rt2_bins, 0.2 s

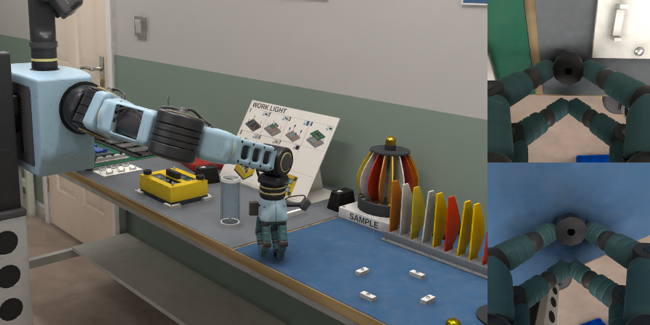R 370 -474 19, 0 0 -100, -48 -88 0, 19, tips 18 -16 130, 19 19 131, -19 6 127, -19 -5 127. L 351 443 19, 0 0 -100, 2 -100 0, 19, tips 19 17 130, 19 -18 130, -19 -6 126, -19 6 126. Base. Camera -575 -1484 604, 63 74 -26, 77 -64 2

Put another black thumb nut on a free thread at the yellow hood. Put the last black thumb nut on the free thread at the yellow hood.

0 128 137 150 128 128 146 245 128 122 131 128 136 132 128 136 132 128 120 132 133 114 149 128 128 160 246 128 128 128 128 128 128 128 128 128 128 128 128 128 128 128
